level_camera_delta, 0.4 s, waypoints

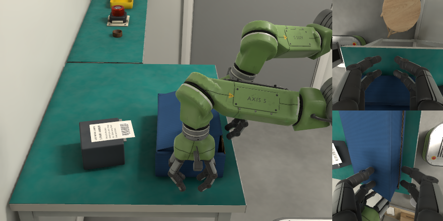R 140 629 829, -30 95 -1, 95 30 1, 60, tips 18 -37 146, 18 39 146, -18 38 146, -18 -37 146. L 76 706 709, 0 100 0, -100 0 -1, 28, tips 19 22 147, 18 -22 147, -18 -22 147, -18 22 147. Base. Camera 749, 1 57 82, 100 -2 0

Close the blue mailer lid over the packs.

R511519500501500489516t500488501i500504501m500505500r500489500 L501500500500500500499t500500500i500500501r500499500 B500500500
